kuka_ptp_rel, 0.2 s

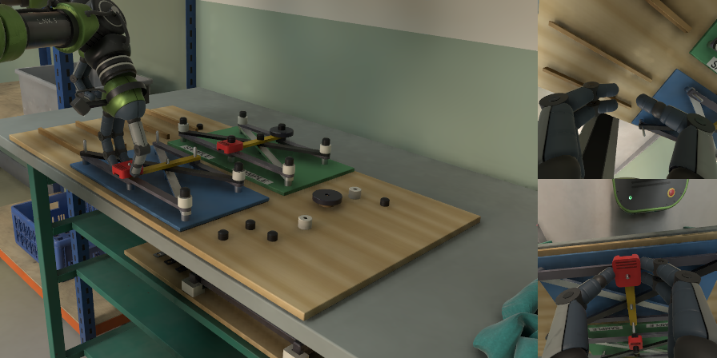R joints -24 -16 103 -37 -102 -68, 333 -179 67, 2 1 -100, 1 100 1, 31, tips 0 -24 145, 12 23 146, -12 23 146. L joints -12 -7 102 33 -71 122, 439 87 107, 0 0 -100, 41 -91 0, 21, tips 0 20 129, 12 -19 131, -12 -19 131. Torso joints 817. Base. Camera -161 -1029 429, 65 66 -37, 72 -69 4

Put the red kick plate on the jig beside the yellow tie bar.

R: PTP_REL {A1 -0.09, A2 -0.06, A3 -0.27, A4 0.07, A5 0.20, A6 0.27}
R: GRIP(16.0)
L: GRIP(21.4)
